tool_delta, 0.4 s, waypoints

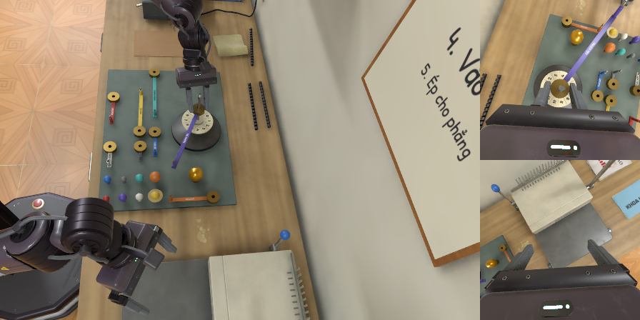R -45 703 141, 45 88 -16, -32 -1 -95, 110. L 11 847 674, 15 87 -47, -95 0 -30, 37. Base. Camera 984, 14 85 50, 99 -16 0

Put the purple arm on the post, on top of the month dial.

R500500500 L480500534500500500487 B500500500
